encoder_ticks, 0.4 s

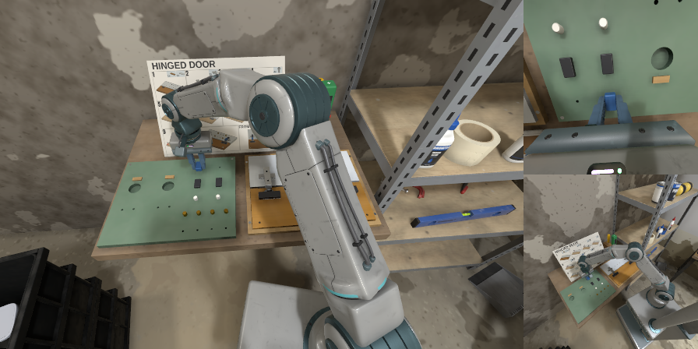R joints -33 44 23 78 -18 61 45, 473 441 18, 0 0 -100, -23 97 0, 19. Torso joints 444. Base. Camera 0 163 586, 63 10 -77, 16 -99 0
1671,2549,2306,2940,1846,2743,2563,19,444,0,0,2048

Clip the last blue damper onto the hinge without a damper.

1727,2451,2319,3023,1874,2754,2525,0,444,0,0,2048
